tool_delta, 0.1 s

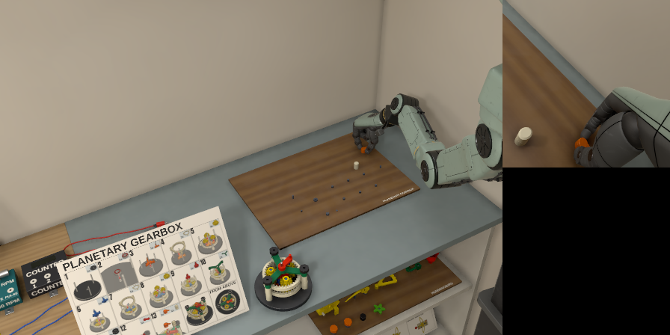R 303 1243 1577, -3 100 4, -64 -5 76, 4, tips 20 39 148, 21 72 150, 8 53 84, -13 49 74. Base. Camera 1271, -5 64 77, 100 8 0

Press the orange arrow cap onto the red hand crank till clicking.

R500500497500500500496t501505499i501495499m500500496r500501497 B500500500
